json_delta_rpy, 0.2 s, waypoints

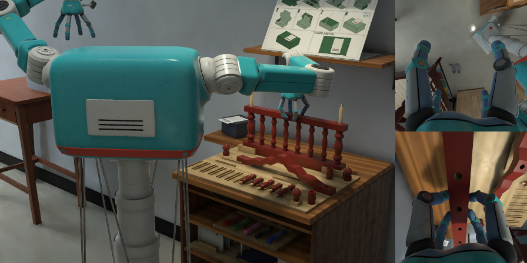R 473 -511 200, 7 -4 -100, -17 98 -5, 42, tips 0 -32 122, 24 0 123, 0 24 123, -32 0 123. L 439 312 505, 0 0 -100, 0 -100 0, 126, tips 0 73 123, 73 0 123, 0 -73 123, -73 0 123. Base. Camera -1501 -368 746, 95 11 -30, 11 -99 -1

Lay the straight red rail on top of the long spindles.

{"right": {"position": {"x": 0.0, "y": -0.2, "z": 0.1}, "rotation": {"roll": -0.1, "pitch": 0.0, "yaw": 0.0}, "grip": 0.33, "thumb": {"thumb_x": 0.0, "thumb_y": -1.6, "thumb_z": 0.0}, "index": {"index_x": 1.5, "index_y": 0.0, "index_z": 0.0}, "middle": {"middle_x": 0.0, "middle_y": 1.5, "middle_z": 0.0}, "ring": {"ring_x": -1.6, "ring_y": 0.0, "ring_z": 0.0}}, "left": {"position": {"x": -0.3, "y": 0.1, "z": 0.1}}}
